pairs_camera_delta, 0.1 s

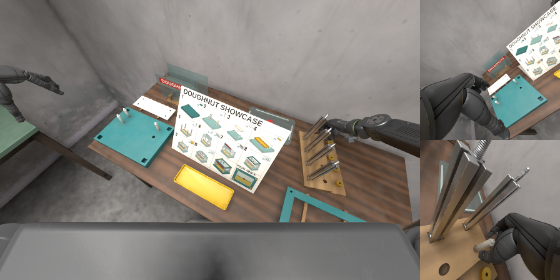R 519 -23 711, 1 52 85, -31 -81 50, 19, tips 12 17 105, 12 61 106, 5 36 62, -9 34 55, -18 33 50. L -410 -87 377, 0 52 85, -43 77 -47, 81, tips 13 10 103, 18 -89 104, 3 -90 105, -11 -90 102, -24 -88 86. Base. Head 0 58. Camera 667, 0 -52 -85

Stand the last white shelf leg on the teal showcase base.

R: position x=+0 y=+0 z=+0 grip=-6 thumb thumb_x=+0 thumb_y=+6 thumb_z=+0 index index_x=+0 index_y=-7 index_z=+0 middle middle_x=+0 middle_y=+0 middle_z=+0 ring ring_x=+0 ring_y=+0 ring_z=+0 little little_x=+0 little_y=+0 little_z=+0 | L: position x=+0 y=+0 z=+0 | base forward=+0 left=+0 turn_left=+0.0
